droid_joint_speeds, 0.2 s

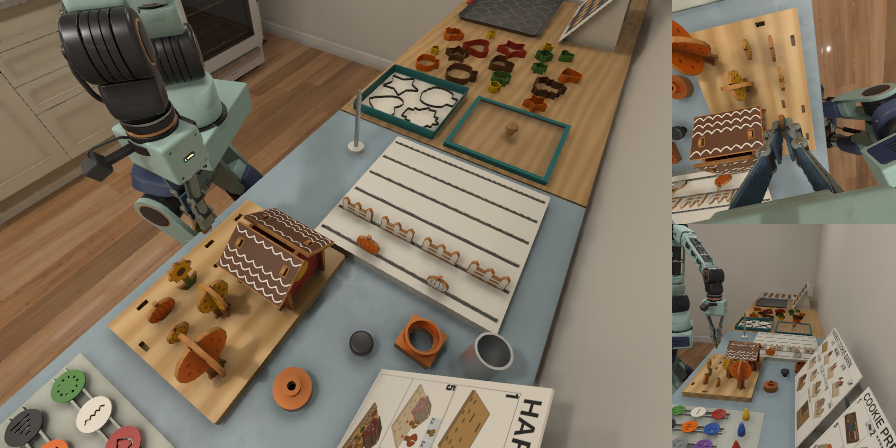R joints 58 5 -3 120 1 55 46, 214 -324 162, 1 0 -100, -95 31 -1, 7. Torso joints 335. Base. Camera 512 -628 609, -12 60 -79, 98 21 0

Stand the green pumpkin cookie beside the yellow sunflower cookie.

[-0.01, 0.21, -0.05, 0.15, -0.01, -0.38, 0.13, 0.95, 0.000, 0.000, 0.000, 0.00]
